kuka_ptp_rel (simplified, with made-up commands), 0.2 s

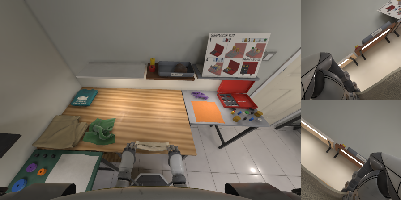R joints -14 37 -69 108 -96 -68 111, 320 -118 144, 77 2 -64, 64 2 77, 0, tips 17 43 135, 25 52 135, 5 51 135, -11 51 131. L joints -8 37 -73 108 -92 -69 110, 333 97 146, 76 -7 -64, -64 5 -77, 0, tips 17 -41 135, 25 -51 135, 7 -54 137, -11 -51 132. Torso joints 888. Base. Head 0 48. Camera 130 0 805, 67 0 -74, 0 -100 0

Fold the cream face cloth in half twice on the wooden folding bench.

R: PTP_REL {A1 0.03, A2 -0.03, A3 -0.07, A4 -0.24, A5 -0.08, A6 -0.09, A7 0.21}
L: PTP_REL {A1 0.03, A2 -0.07, A3 0.01, A4 -0.32, A5 -0.08, A6 0.01, A7 0.27}
SET_torso({t1 18.4})
